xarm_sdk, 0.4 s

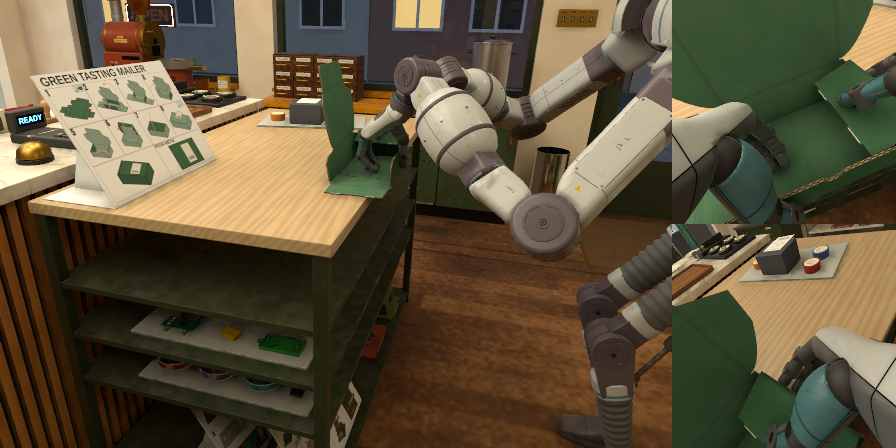R 760 -97 926, 53 52 -67, 45 -84 -30, 54, tips 22 21 153, 30 95 155, 6 95 155. L 698 57 889, -19 -25 -95, -98 -1 20, 50, tips 21 -19 153, 30 -89 155, 7 -89 152. Base. Camera 469 1294 1240, 26 -88 -39, -96 -29 1
right.set_servo_cartesian([760.3, -97.3, 926.3, -156.2, -43.0, 11.2])
right.set_gripper_position(388)
right.move_thumb(21.8, 20.6, 153.5)
right.move_index(30.0, 95.3, 155.0)
right.move_middle(5.8, 95.4, 154.7)
left.set_servo_cartesian([698.0, 57.4, 889.2, 168.3, -14.2, -86.3])
left.set_gripper_position(356)
left.move_thumb(21.4, -18.5, 153.2)
left.move_index(29.6, -89.0, 154.8)
left.move_middle(6.8, -88.6, 152.1)
base.move(0.0, 0.0, 0.0)

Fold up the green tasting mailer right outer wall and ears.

right.set_servo_cartesian([761.9, -96.1, 910.6, -168.2, -41.9, 18.5])
right.set_gripper_position(243)
right.move_thumb(21.3, 27.6, 152.4)
right.move_index(30.1, 91.3, 154.0)
right.move_middle(5.8, 93.1, 153.7)
left.set_servo_cartesian([697.2, 58.3, 881.6, 167.3, -14.3, -85.9])
left.set_gripper_position(359)
left.move_thumb(21.3, -21.1, 153.1)
left.move_index(29.6, -88.9, 154.8)
left.move_middle(6.1, -93.8, 154.8)
base.move(-0.1, 0.1, 0.0)
